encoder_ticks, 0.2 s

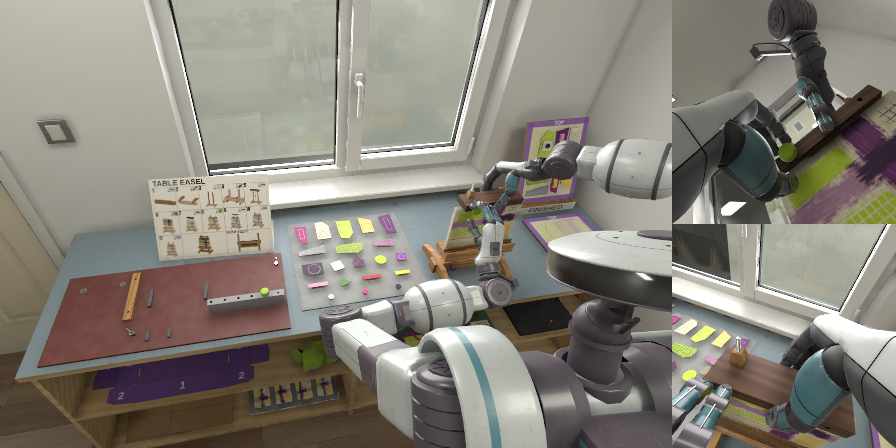R joints 137 52 -122 101 89 -35 50, 796 -190 322, -5 34 -94, 99 13 0, 54, tips 21 15 153, 29 89 155, 6 90 154. L joints 71 18 -82 105 -72 -83 79, 725 -114 309, 99 15 -7, -10 15 -98, 39, tips 21 -29 153, 34 -92 155, 9 -86 155. Torso joints 477. Base. Camera -179 419 1112, 74 -8 -67, -9 -100 2
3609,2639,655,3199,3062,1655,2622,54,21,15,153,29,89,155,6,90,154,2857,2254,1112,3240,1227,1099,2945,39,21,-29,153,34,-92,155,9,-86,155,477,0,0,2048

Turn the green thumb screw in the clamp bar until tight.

3609,2638,656,3198,3065,1654,2620,39,23,49,147,29,67,149,6,78,151,2860,2213,1105,3198,1226,1096,2944,36,21,-29,153,34,-85,155,9,-86,155,476,0,0,2048
